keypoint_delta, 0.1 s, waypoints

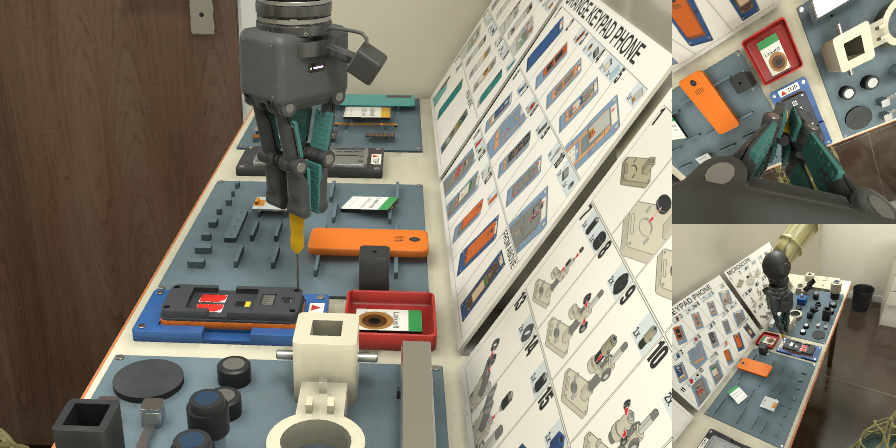R -37 281 740, -1 100 0, -73 -1 -68, 6. Base. Camera 404, 0 39 92, 100 0 0

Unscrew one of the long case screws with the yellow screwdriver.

R500502500484500501515501498 B500500500
